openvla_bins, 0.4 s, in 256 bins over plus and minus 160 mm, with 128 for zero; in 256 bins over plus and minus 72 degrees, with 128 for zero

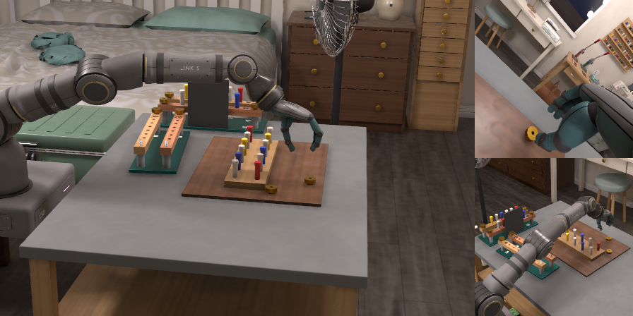R 145 -27 1752, 16 94 31, 97 -8 -24, 34, tips 12 16 104, 18 63 105, 3 62 105. Base. Camera 662, 2 -94 -34

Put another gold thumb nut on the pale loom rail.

135 158 131 128 125 126 108 128 128 128 128 128 128 128 128 128 128 128 128
